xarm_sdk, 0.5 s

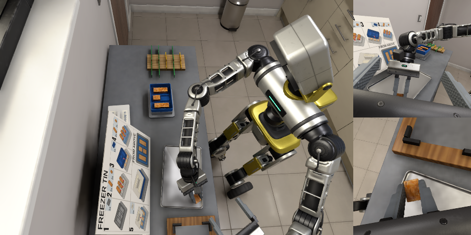R 486 168 45, -7 57 -82, 99 13 0, 24. L 452 262 220, 16 -99 -7, -99 -15 -8, 110. Base. Camera 701 256 1028, -26 -42 -87, -91 40 8
right.set_servo_cartesian([485.9, 167.6, 45.1, -179.9, -35.0, 97.2])
right.set_gripper_position(184)
left.set_servo_cartesian([452.4, 261.5, 220.3, -131.0, -83.9, -130.0])
left.set_gripper_position(850)
base.move(0.0, 0.0, 0.0)

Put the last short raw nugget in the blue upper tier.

right.set_servo_cartesian([489.0, 86.6, 75.9, -179.6, -35.2, 78.8])
right.set_gripper_position(0)
left.set_servo_cartesian([452.4, 261.3, 220.3, -131.2, -83.9, -129.9])
base.move(0.2, 0.0, 0.0)
